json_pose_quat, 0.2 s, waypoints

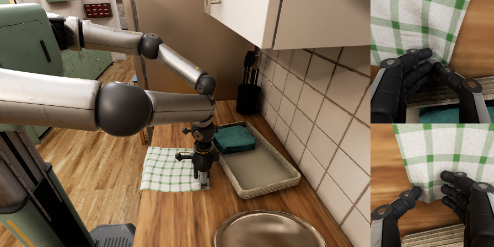R 579 -16 928, 0 1 -100, 1 100 1, 29, tips 0 -25 145, 23 21 147, 0 21 147, -23 22 147. L 605 149 928, -1 0 -100, 3 100 0, 0, tips 0 9 144, 23 -9 146, 0 -8 146, -23 -9 147. Base. Camera 524 -529 1524, 0 84 -55, 100 -3 -4
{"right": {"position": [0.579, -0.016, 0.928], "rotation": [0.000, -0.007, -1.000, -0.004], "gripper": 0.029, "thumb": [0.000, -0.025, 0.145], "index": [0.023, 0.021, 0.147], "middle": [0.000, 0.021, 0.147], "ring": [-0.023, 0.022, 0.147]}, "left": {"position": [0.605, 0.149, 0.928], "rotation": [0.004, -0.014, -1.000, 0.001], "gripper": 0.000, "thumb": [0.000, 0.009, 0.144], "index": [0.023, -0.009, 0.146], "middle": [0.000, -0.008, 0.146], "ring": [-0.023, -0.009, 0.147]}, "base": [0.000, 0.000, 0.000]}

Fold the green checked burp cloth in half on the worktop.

{"right": {"position": [0.579, -0.013, 0.925], "rotation": [0.002, -0.007, -1.000, -0.005], "gripper": 0.019, "thumb": [0.000, -0.020, 0.145], "index": [0.023, 0.016, 0.147], "middle": [0.000, 0.015, 0.147], "ring": [-0.023, 0.017, 0.147]}, "left": {"position": [0.605, 0.150, 0.926], "rotation": [0.005, -0.014, -1.000, 0.001], "gripper": 0.001, "thumb": [0.000, 0.010, 0.144]}}
